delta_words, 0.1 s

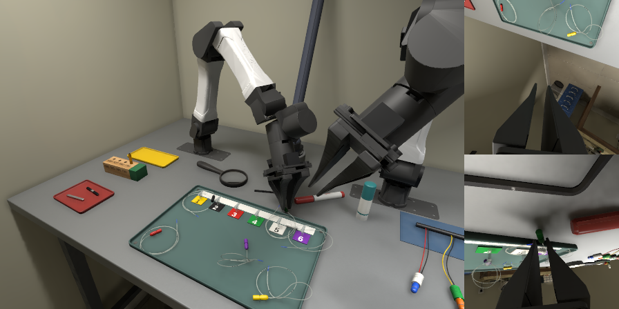R 127 405 518, 15 79 -59, 97 0 25, 13. L 121 211 312, -70 70 -11, 58 47 -67, 14. Camera 422, 0 46 89, 100 1 0

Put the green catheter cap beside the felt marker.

R right 1 up 1 near 2 tipnear 1 L tipaway 0 close 1
